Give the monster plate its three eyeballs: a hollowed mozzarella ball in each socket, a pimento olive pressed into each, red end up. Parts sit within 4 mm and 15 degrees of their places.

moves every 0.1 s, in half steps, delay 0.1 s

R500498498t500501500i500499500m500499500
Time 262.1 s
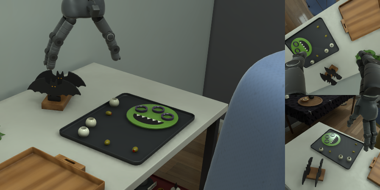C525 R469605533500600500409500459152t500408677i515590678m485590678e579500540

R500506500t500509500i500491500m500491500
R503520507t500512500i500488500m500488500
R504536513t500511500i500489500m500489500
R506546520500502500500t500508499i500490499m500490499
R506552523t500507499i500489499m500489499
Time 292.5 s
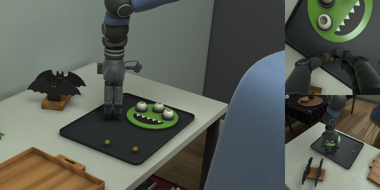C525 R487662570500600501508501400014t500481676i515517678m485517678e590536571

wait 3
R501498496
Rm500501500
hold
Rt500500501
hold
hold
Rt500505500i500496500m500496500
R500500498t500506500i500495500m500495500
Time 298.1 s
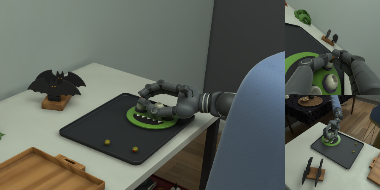C525 R513655575407514534522446582001t500488677i515508677m485514679e700628572

R500504498
hold
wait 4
R500498500
hold
hold
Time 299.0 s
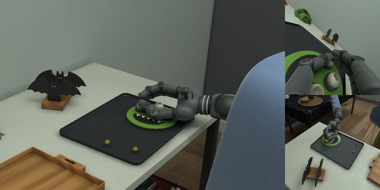C525 R513656575407514534522446582001t500488677i515508677m485514679e700629572

hold
R500498498498500500500t500501500m500497499
Rt500501500m500499500
Rt500499500i500502500m500501500
R498496498t500497500i500503500m500503500
R498490498t500496500i500505500m500504500
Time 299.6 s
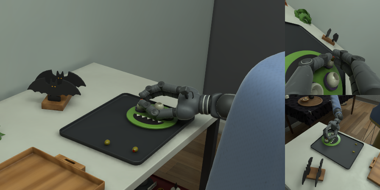C525 R513656575407515534522447582003t500487677i515509677m485515679e701628572

R498482498t500494499i500507500m500505499
R499480496m500502499
R499482496t500497500i500504501m500500499
Ri500502501m500498500
hold
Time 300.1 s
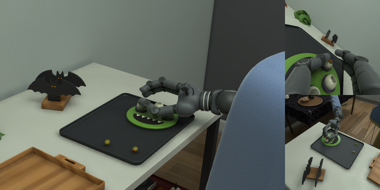C525 R513653575407515534522447582015t500481677i515517678m485519678e701627572

Ri500501500
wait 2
R494498489
R489498482
R486500479
R489502484
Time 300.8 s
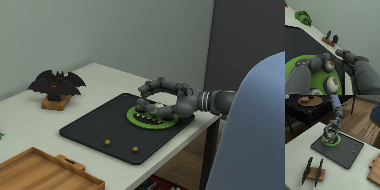C525 R512653573407515534522447582015t500480677i515518678m485517678e700627572

R494508489
R497510493
R498508498
R498504498
R498502498
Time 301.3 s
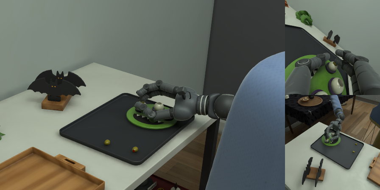C525 R511655571407515534522447582015t500480677i515518678m485518678e698630572

hold
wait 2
Rm500498499
R497494493497498495500t500492500i500508500m500507499e503474507
R492480486492496488500m500508499
R486474477494494477500m500508499
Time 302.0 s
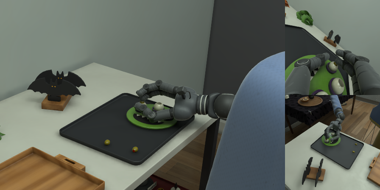C525 R510654571407517533520448583022t500477677i515521678m485521678e697629573

R482480468506488467500m500504500
R480488468516484460500m500501501
R480492466527478454500m500499501e437384541
R480494464538470450500e425374541
R483494462544462449500e420378534
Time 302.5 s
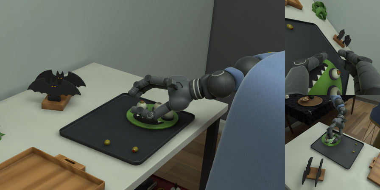C525 R506651563413541525491435576031t500473677i515525678m485526678e687607582

R483498462548458450500e411384530
R482498464550452452500e408390521
R482498464550448452500e410392513
R486500465547446454500e411404507
R486498465547442458500e414412502
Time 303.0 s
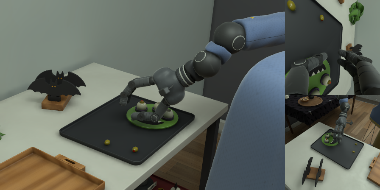C525 R502652554426566516439426528031t500473677i515525678m485526678e665579588

R486500467546438460500e419420499
R488500469544436462500e420424493
R490500469541434465500e425428488
R489500471539432467500
R489498473537428468500
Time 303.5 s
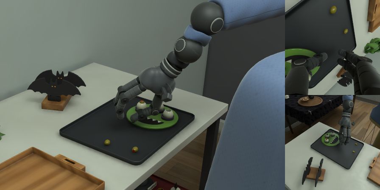C525 R500653547445583508422452460031t500473677i515525678m485526678e644558587

R488498475534426470500e428442480
R488498475532424470500
R488498477530422471500
R488498477526420472500
R488498479523418474500e430454472
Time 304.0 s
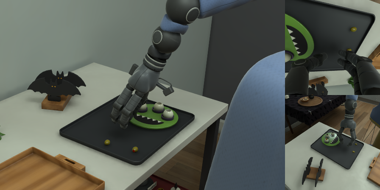C525 R498653541465594503462488408031t500473677i515525678m485526678e624542582

R486498479523416476500e429450468
R483498481521416477500e428454464
R484500479516414479500e428460464
R481500480512412480500e428462462
R481500480510412481500e428466460
